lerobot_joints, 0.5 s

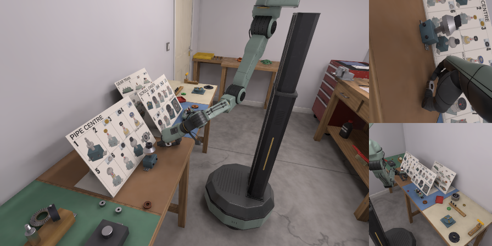R joints -67 25 64 -46 -71 29, 459 494 5, 33 -41 -85, 81 58 3, 18, tips 22 30 129, 23 81 131, 8 53 81, -13 49 73. Torso joints 748. Base. Camera 95 1312 654, 28 -83 -49, -94 -33 3
{"j1.pos": -67.0, "j2.pos": 24.8, "j3.pos": 64.5, "j4.pos": -46.2, "j5.pos": -71.0, "j6.pos": 29.3, "grip.pos": 16, "thumb_x.pos": 22.4, "thumb_y.pos": 29.6, "thumb_z.pos": 129.2, "index_x.pos": 23.3, "index_y.pos": 80.9, "index_z.pos": 131.1, "middle_x.pos": 8.1, "middle_y.pos": 52.9, "middle_z.pos": 81.5, "ring_x.pos": -13.3, "ring_y.pos": 48.6, "ring_z.pos": 72.8, "t1.pos": 748.1, "forward.pos": 0.0, "left.pos": 0.0, "turn_left.pos": 0.0}

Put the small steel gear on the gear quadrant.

{"j1.pos": -66.9, "j2.pos": 23.8, "j3.pos": 69.4, "j4.pos": -45.2, "j5.pos": -73.7, "j6.pos": 26.2, "grip.pos": 3, "thumb_x.pos": 22.5, "thumb_y.pos": 33.6, "thumb_z.pos": 127.1, "index_x.pos": 23.3, "index_y.pos": 76.0, "index_z.pos": 129.0, "middle_x.pos": 8.1, "middle_y.pos": 53.9, "middle_z.pos": 77.1, "ring_x.pos": -13.3, "ring_y.pos": 49.8, "ring_z.pos": 68.8, "t1.pos": 748.0, "forward.pos": 0.0, "left.pos": 0.0, "turn_left.pos": 0.0}
